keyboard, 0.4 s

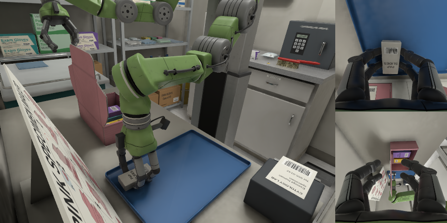R -370 150 766, 30 88 -38, 78 0 62, 44, tips 18 -30 146, 18 30 146, -18 30 147, -18 -31 146. L -55 379 381, 0 100 0, 61 0 -79, 34, tips 18 24 146, 18 -26 146, -18 -26 146, -18 24 146. Base. Camera 1279, 2 46 89, 100 -5 0

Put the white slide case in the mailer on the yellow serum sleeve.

R> x1 L> d1 r14 w2 x15
